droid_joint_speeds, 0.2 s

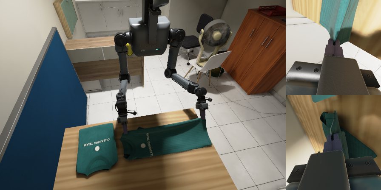R joints 16 -1 11 90 -10 -62 88, 656 -303 897, 68 1 -73, -73 -1 -68, 4. L joints 17 -12 22 92 2 -64 -116, 641 323 895, 68 1 -73, -73 -1 -68, 4. Torso joints 461. Base. Camera 1142 -273 1838, -65 13 -75, 18 98 1

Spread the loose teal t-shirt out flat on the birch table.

[-0.21, -0.06, 0.08, 0.12, -0.07, 0.15, -0.01, 0.99, -0.22, 0.00, 0.01, 0.13, -0.25, 0.13, 0.20, 0.98, 0.002, 0.000, 0.000, 0.00]
